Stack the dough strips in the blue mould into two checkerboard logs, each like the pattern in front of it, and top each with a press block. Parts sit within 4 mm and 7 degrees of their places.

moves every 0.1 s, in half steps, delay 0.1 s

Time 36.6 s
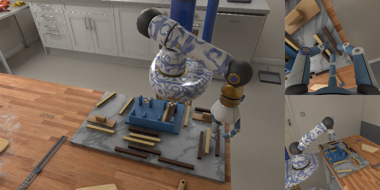C539 R563639371499600499521499402029t500477647i519511647m480511647e504560426

R500536500e491528488
R500532502t500503500i497498500m503498500e491524490
R500522502t500505500i495497500m505497500
R500512500t500505500m505497500
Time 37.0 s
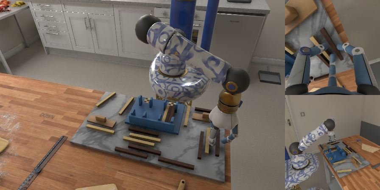C539 R562646371499600499522499402028t500478647i519511647m481511647e503565424

Rt500505500i496497500m505497500
Rt500502499i496498498m504498498
hold
hold
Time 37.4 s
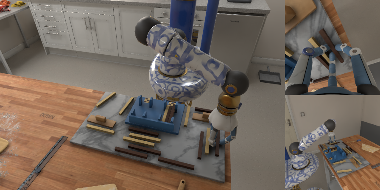C539 R562647371499600499522499402017t500483647i515509647m486508647e503566424

R500478500
R496454501
R484438510
R470436522
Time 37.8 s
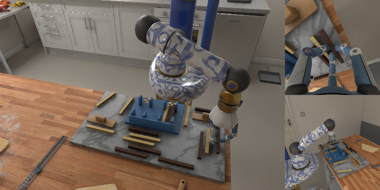C539 R562643371499600499521499402016t500483646i514508646m487507646e503564425

R448448538500500498500
R430464551i498499499
R418482558501500496500e429482571
R414494561e426492576
